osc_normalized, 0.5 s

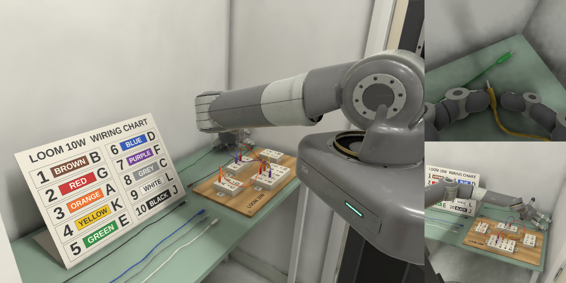R 34 -830 12, -7 -68 -73, -99 -2 12, 13, tips 0 -19 158, 30 124 157, 0 17 160, -30 124 157. Base. Camera 464 377 562, -27 -88 -38, -96 29 1

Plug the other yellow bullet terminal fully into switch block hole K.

[-0.002, -0.005, -0.033, 0.000, 0.000, 0.000, 0.94, 0.000, 0.030, 0.000, 0.000, 0.000, 0.000, 0.000, -0.033, -0.001, 0.000, 0.000, 0.000, 0.000, 0.000, 0.000]
